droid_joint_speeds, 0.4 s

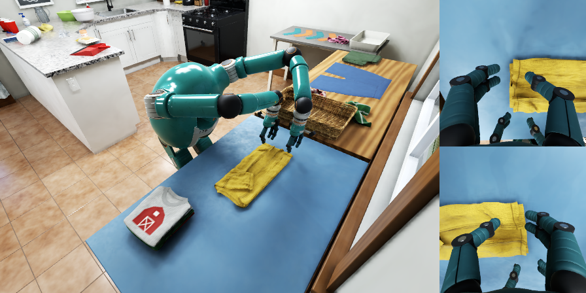R joints 131 11 -94 77 107 -76 4, 408 164 839, 0 -5 -100, 8 100 -5, 42, tips 0 -30 146, 12 29 147, -12 29 147. L joints 126 64 -108 97 -73 65 -37, 540 188 840, 0 -4 -100, 1 -100 4, 42, tips 0 30 145, 12 -29 146, -12 -29 146. Torso joints 388. Base. Camera 838 -640 1574, -52 54 -66, 73 68 -3

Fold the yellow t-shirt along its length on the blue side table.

[-0.05, -0.13, 0.00, -0.15, -0.04, -0.01, -0.17, 0.66, 0.000, 0.000, 0.000, 0.000, 0.000, 0.000, 0.000, 0.000, 0.000, -0.07, -0.03, -0.01, -0.01, -0.05, -0.06, 0.00, 0.67, 0.000, 0.000, 0.000, 0.000, 0.000, 0.000, 0.000, 0.000, 0.000, -0.001, 0.000, 0.000, 0.000]
